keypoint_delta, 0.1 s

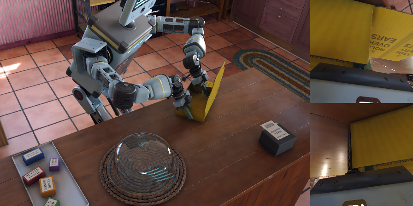R 238 1080 1249, 52 82 -25, 43 1 90, 17. L 351 1082 1453, 52 81 -27, 46 1 89, 3. Base. Camera 1104, 3 63 78, 100 -5 0

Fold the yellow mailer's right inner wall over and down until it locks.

R501518499498501501495502492 L504504503495503502500504510 B500500500
